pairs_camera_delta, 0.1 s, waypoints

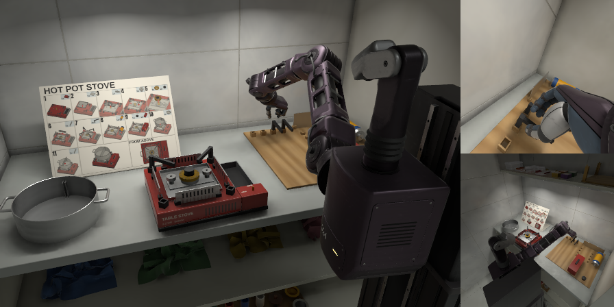R 165 -145 1427, -8 64 76, 92 -25 31, 21, tips 12 23 104, 20 56 105, 5 56 105, -8 34 56, -18 33 50. Base. Camera 643, 1 -88 -47

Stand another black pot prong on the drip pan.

position x=+13 y=+2 z=+9 rotation rx=+2.0 ry=+5.1 rz=+2.8 grip=+1 thumb thumb_x=+0 thumb_y=+0 thumb_z=+0 index index_x=+0 index_y=+1 index_z=+0 middle middle_x=+0 middle_y=+0 middle_z=+0 little little_x=+1 little_y=+0 little_z=+0 | base forward=+0 left=+0 turn_left=+0.0
